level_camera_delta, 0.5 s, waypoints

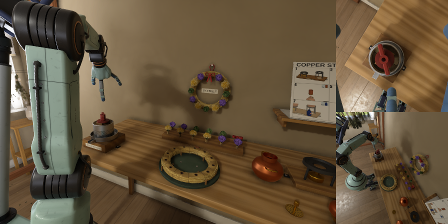R -340 120 837, -9 83 56, 91 29 -28, 142, tips 0 -82 146, 71 41 146, -71 41 146. Base. Camera 456, 1 28 96, 100 -3 0

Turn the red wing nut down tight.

done
